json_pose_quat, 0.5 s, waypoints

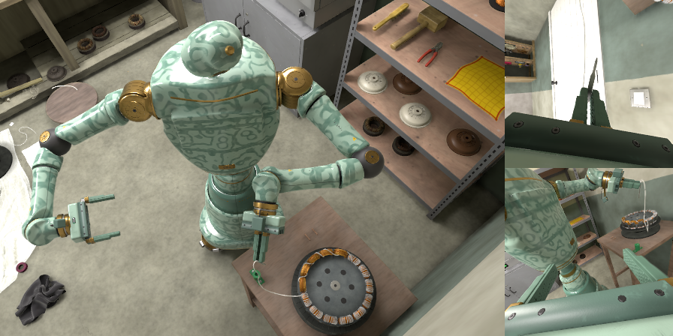R 350 -345 319, -22 96 -18, 97 20 -13, 110. L 523 94 348, 87 -21 -45, 35 89 27, 7. Base. Camera 809 109 1380, -48 -1 -88, 6 100 -5
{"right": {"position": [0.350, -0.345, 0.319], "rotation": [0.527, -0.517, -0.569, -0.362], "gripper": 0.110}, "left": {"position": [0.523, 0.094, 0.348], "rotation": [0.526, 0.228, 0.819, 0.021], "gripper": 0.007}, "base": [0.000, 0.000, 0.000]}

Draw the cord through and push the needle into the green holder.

{"right": {"rotation": [0.529, -0.516, -0.566, -0.365]}, "left": {"position": [0.506, 0.084, 0.224], "rotation": [0.553, 0.138, 0.822, -0.011], "gripper": 0.000}}
